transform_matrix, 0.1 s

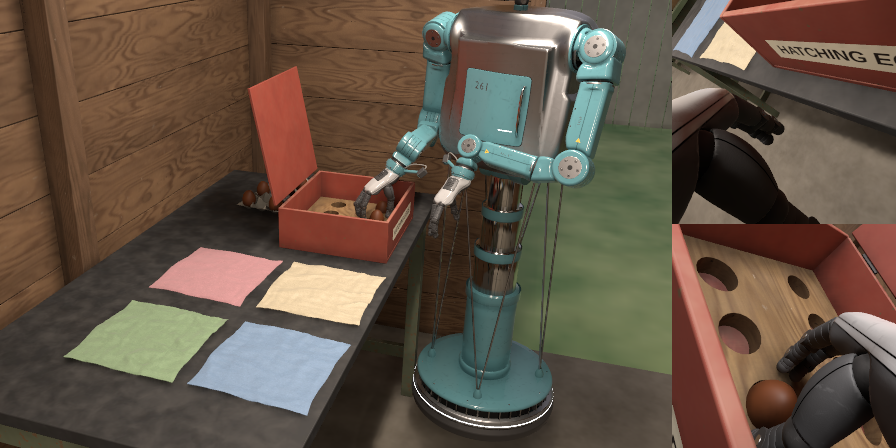R 334 -225 852, 0 0 -100, 87 -50 0, 59, tips 15 12 125, 21 85 125, 4 87 125. L 270 -30 863, -10 0 -99, -99 0 10, 96, tips 15 12 123, 21 -106 124, 4 -106 125. Base. Camera 1791 937 1618, -68 -62 -39, -68 74 1
right matrix: 0.500 0.866 -0.001 0.334 0.866 -0.500 0.000 -0.225 0.000 -0.001 -1.000 0.852; gripper: 0.059; thumb: 0.015 0.012 0.125; index: 0.021 0.085 0.125; middle: 0.004 0.087 0.125
left matrix: 0.001 -0.995 -0.104 0.270 -1.000 -0.001 0.003 -0.030 -0.003 0.104 -0.995 0.863; gripper: 0.096; thumb: 0.015 0.012 0.123; index: 0.021 -0.106 0.124; middle: 0.004 -0.106 0.125
base: 0.000 0.000 0.000

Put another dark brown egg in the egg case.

right matrix: 0.500 0.866 -0.003 0.334 0.866 -0.500 0.001 -0.225 0.000 -0.003 -1.000 0.851; gripper: 0.046; thumb: 0.016 0.020 0.123; index: 0.021 0.080 0.125; middle: 0.004 0.082 0.125
left matrix: 0.001 -0.995 -0.104 0.270 -1.000 -0.001 0.003 -0.030 -0.004 0.104 -0.995 0.863
